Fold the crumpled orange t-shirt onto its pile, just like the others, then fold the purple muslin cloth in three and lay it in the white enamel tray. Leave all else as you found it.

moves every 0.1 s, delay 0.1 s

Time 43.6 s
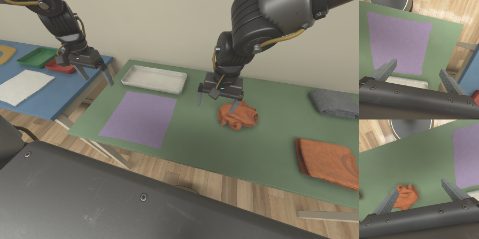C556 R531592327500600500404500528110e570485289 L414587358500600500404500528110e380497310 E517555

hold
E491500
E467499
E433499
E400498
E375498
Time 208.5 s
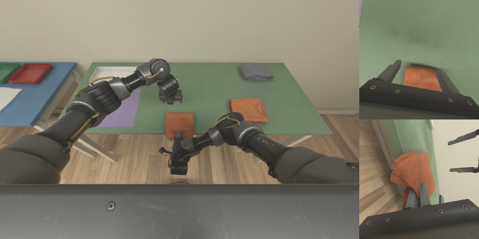C558 R497667336498532595500405532007e550606309 L485644374502593536600499496090e431582324 E500557

L454477488492499501500e459456506
L457481484492499501500e463459502
L458482481492499500500e461459498
L458483476492499500500e460460494
L456484473492499500500e461461491
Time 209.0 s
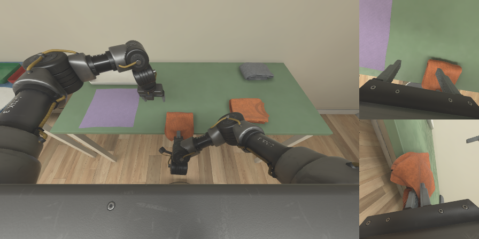C558 R497667336498532595500405532007e550606309 L462633367501597524600500498090e410558327 E500557

L456486469492499501500e462461487
L457488466492499500500e463462484
L456490463492499500500e462463480
L456493461492499500500e464470478
L463496465493500500500e470482480
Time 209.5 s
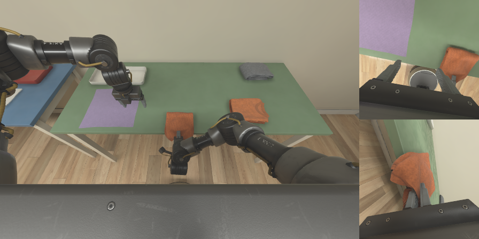C558 R497667336498532595500405532007e550606309 L440626350500599512600500499090e390539319 E500557

L473498473494500500500
L485500485
L494500494
hold
hold
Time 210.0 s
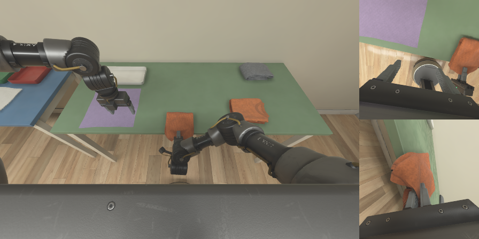C558 R497667336498532595499405532007e550606309 L430626340500600506600500500090e380534312 E500557

hold
hold
hold
R500497502497499500500
R500492505493498500500
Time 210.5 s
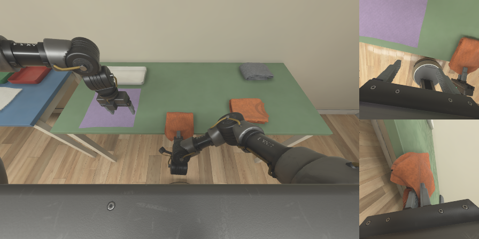C558 R497667336498532595499405532007e550606309 L430626341500600506600500500090e380534312 E500557

R501487510489495499500
R501483514487492499500
R501482516486491499500
R501482516485491498500
R501484515485493497500
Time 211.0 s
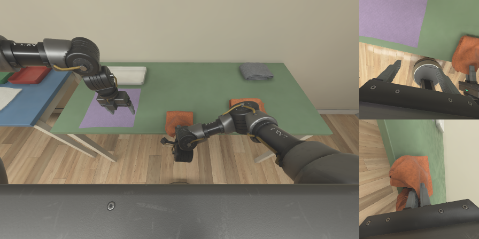C558 R497660342489551585493414551007e560598316 L430626340500600505600500500090e380534312 E500557

R500484516484494497500
R500485516484494497500
R501485515484494497500
R501485514484496497500
R502485514483498497500e495472514
